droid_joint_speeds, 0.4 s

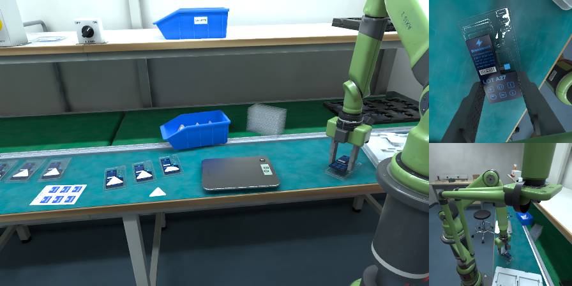R joints 50 49 125 -2 7 49, 206 -245 25, 0 0 -100, -98 18 0, 48. Camera 23 581 490, 57 -69 -45, -78 -63 -2

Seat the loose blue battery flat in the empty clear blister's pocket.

[0.02, 0.10, -0.04, 0.01, -0.07, 0.00, 0.57]
